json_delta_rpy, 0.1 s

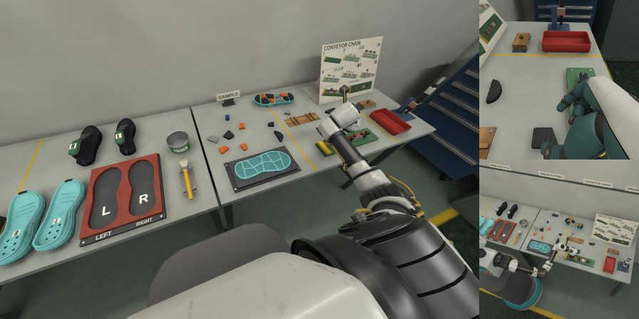R 455 -674 86, 54 -18 -82, -30 -95 1, 31, tips 15 15 124, 15 78 125, 6 44 74, -10 40 66, -22 39 59. Base. Camera 82 -32 601, 53 -21 -82, -35 -94 1

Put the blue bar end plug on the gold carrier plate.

{"arm": {"position": {"x": 12.3, "y": 19.6, "z": 0.8}, "rotation": {"roll": -0.1, "pitch": 0.3, "yaw": 3.3}}}
